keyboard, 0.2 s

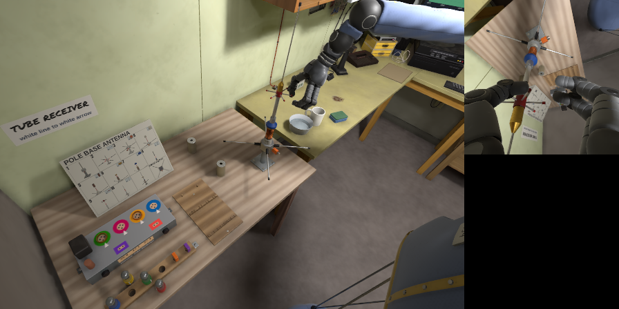R 286 589 838, -40 91 -7, 19 1 -98, 42, tips 0 -34 159, 15 32 160, -15 31 160. Base. Camera 1837, 5 74 67, 100 -6 0

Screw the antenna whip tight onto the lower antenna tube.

> x1
